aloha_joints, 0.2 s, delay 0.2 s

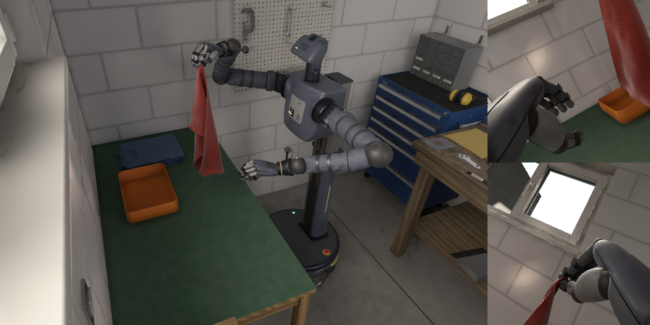R joints 95 24 -46 103 34 -68 54, 593 -15 847, 73 42 -54, 55 12 83, 0, tips 14 41 124, 22 52 126, 4 44 124, -13 47 122, -27 49 109. L joints -47 98 20 133 -39 -29 133, 498 239 438, 58 -39 -72, -73 16 -67, 39, tips 15 -20 124, 21 -73 125, 4 -74 125, -12 -74 122, -27 -76 109. Torso joints 745. Base. Camera 1007 1296 1333, -35 -74 -58, -91 42 1
[-0.815, 1.712, 0.342, 2.320, -0.687, -0.501, 2.326, 0.40, 0.015, -0.020, 0.124, 0.021, -0.073, 0.125, 0.004, -0.074, 0.125, -0.012, -0.074, 0.122, -0.027, -0.076, 0.109, 1.653, 0.424, -0.810, 1.804, 0.600, -1.194, 0.936, 0.00, 0.014, 0.041, 0.124, 0.022, 0.052, 0.126, 0.004, 0.044, 0.124, -0.013, 0.047, 0.122, -0.027, 0.049, 0.109, 0.745, 0.000, 0.000, 0.000]

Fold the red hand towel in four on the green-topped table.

[-0.810, 1.711, 0.341, 2.321, -0.682, -0.499, 2.322, 0.40, 0.015, -0.019, 0.124, 0.021, -0.074, 0.125, 0.004, -0.074, 0.126, -0.012, -0.074, 0.121, -0.027, -0.076, 0.109, 1.659, 0.371, -0.854, 1.890, 0.538, -1.284, 1.034, 0.00, 0.019, 0.073, 0.108, 0.019, 0.031, 0.117, 0.005, 0.038, 0.120, -0.013, 0.048, 0.122, -0.027, 0.049, 0.109, 0.744, 0.000, 0.000, 0.000]
